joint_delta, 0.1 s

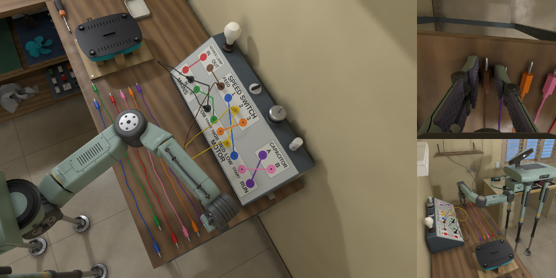R joints -21 98 81 97 -99 -98 9, 684 -246 20, 0 0 -100, -100 -7 0, 21. Torso joints 556. Base. Camera 531 -303 1008, 26 31 -91, 88 -46 10

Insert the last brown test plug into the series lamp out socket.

R469494495524497513506500 T502 B500500500
